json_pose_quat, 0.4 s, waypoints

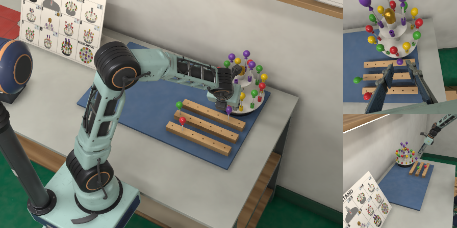R 512 -206 157, 44 9 -89, 19 -98 -1, 39. Base. Camera -441 -613 1421, 51 35 -78, 50 -87 -6
{"arm": {"position": [0.512, -0.206, 0.157], "rotation": [0.026, -0.969, -0.094, -0.228], "gripper": 0.039}, "base": [0.000, 0.000, 0.000]}

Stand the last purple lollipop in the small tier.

{"arm": {"position": [0.532, -0.200, 0.105], "rotation": [0.024, -0.970, -0.096, -0.223]}}
